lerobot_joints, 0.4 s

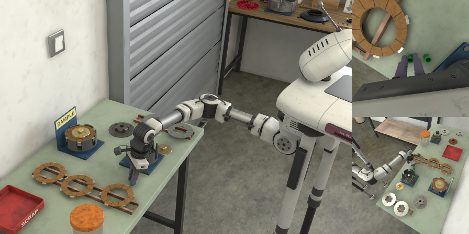R joints -7 94 -87 83 -91 83 24, 639 483 24, 8 19 -98, 92 -40 0, 16. Torso joints 594. Base. Camera -325 1412 1202, 53 -65 -55, -75 -66 6
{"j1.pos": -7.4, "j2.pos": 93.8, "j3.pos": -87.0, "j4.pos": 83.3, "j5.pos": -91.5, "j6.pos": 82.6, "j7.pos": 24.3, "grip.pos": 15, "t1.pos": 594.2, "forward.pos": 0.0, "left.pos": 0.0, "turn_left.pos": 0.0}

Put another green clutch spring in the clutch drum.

{"j1.pos": -6.6, "j2.pos": 98.2, "j3.pos": -83.1, "j4.pos": 81.4, "j5.pos": -86.8, "j6.pos": 87.3, "j7.pos": 19.1, "grip.pos": 8, "t1.pos": 594.2, "forward.pos": 0.0, "left.pos": 0.0, "turn_left.pos": 0.0}
